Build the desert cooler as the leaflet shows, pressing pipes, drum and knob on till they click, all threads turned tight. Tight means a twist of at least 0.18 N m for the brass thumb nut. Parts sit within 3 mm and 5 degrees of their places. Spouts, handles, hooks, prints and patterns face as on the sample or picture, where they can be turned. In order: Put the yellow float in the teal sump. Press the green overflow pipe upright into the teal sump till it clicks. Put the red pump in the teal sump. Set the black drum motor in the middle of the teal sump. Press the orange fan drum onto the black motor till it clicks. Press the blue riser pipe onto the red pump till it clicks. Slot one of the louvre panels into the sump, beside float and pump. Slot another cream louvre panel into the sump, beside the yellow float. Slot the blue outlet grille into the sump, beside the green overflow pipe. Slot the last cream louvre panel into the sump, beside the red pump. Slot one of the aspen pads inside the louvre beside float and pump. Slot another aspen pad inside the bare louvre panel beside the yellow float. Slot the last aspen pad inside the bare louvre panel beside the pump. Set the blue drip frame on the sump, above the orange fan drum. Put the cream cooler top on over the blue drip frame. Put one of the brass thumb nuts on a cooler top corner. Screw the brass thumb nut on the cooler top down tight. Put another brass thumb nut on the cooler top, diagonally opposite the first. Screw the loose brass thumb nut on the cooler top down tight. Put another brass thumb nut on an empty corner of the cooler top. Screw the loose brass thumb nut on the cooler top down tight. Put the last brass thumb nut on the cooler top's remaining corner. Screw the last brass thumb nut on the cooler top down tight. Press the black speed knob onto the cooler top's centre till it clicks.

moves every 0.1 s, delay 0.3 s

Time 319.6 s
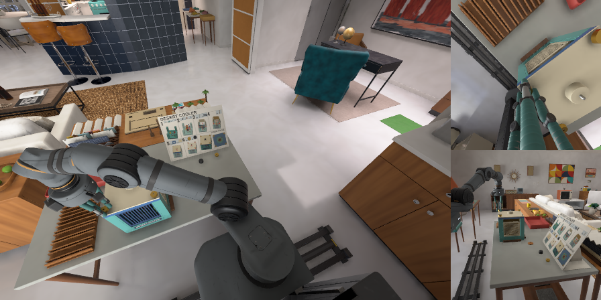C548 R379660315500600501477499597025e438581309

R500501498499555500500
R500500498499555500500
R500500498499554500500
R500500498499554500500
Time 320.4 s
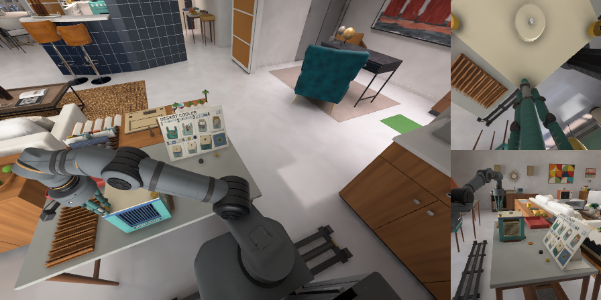C548 R380660315500600501599500514025e438585310

R500500498499555500500
R499500498499555500500e500510502
R499500498499555500500
R500500498499554500500
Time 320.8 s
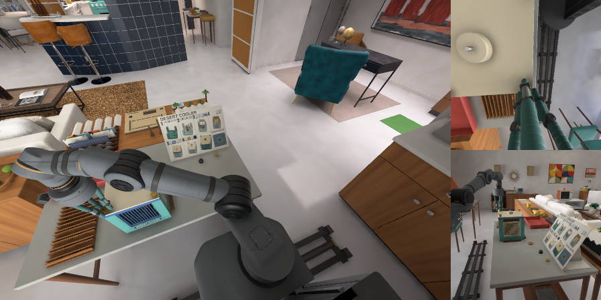C548 R380659315500600501578500437025e438588310

R500500498499555500500
R500500499499555500500
R500500499499551500500e498512502
R500500499500531500500
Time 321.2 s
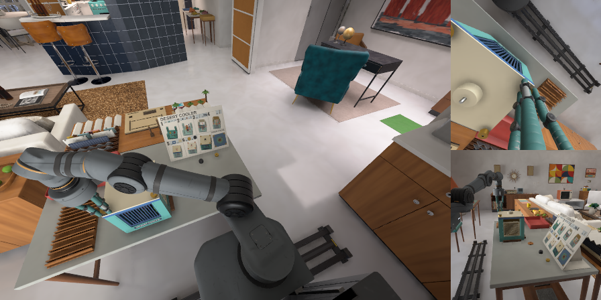C548 R380660315500600500506500400025e438592311

R500500499500512500500
hold
hold
R500500499499499500511
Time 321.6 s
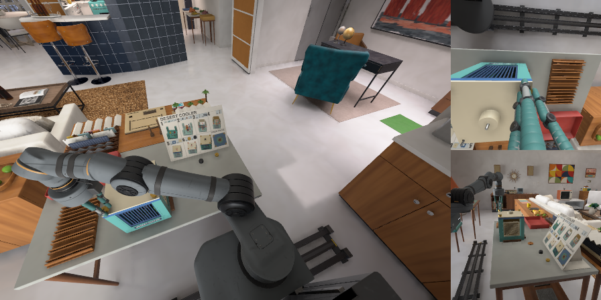C548 R380660315500600500458500409025e437595311

R500500500499495500500
R500500500500477500500
R500500501501456501500
R500500501500446501500
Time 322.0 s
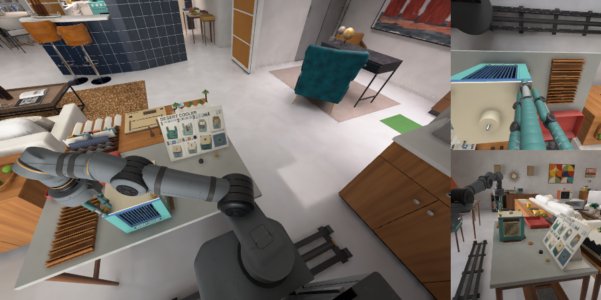C548 R379660314500600500460500408031e437595311

R500500501500446500500
R500499501500446501500
R500500500500445501500
R500499500500444501500e500496500
